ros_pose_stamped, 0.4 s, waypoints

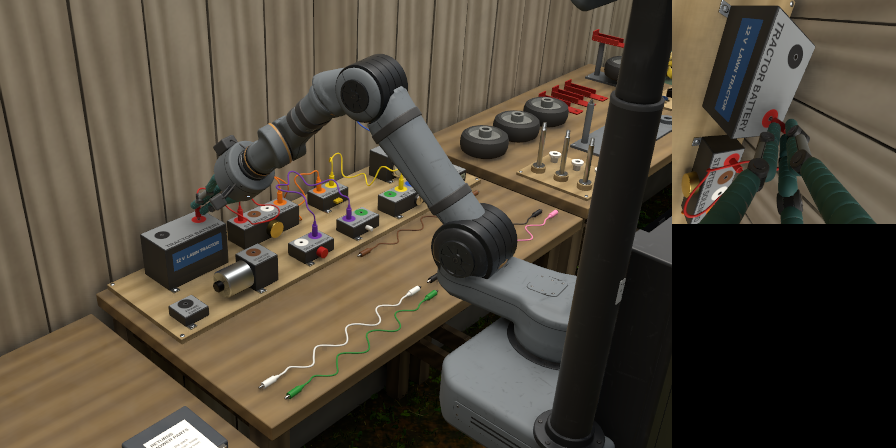R 817 105 147, 74 10 -67, 21 91 36, 9. Base. Camera -398 932 937, 61 -61 -50, -70 -71 1
pose: {position: {x: 0.8172, y: 0.1047, z: 0.1466}, orientation: {x: 0.171, y: 0.898, z: 0.130, w: 0.385}}
gripper: {position: 0.0090}
base: {forward: 0.0000, left: 0.0000, turn_left: 0.000}

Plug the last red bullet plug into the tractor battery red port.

pose: {position: {x: 0.8172, y: 0.1047, z: 0.1266}, orientation: {x: 0.172, y: 0.899, z: 0.130, w: 0.381}}
gripper: {position: 0.0000}
base: {forward: 0.0001, left: -0.0003, turn_left: 0.000}
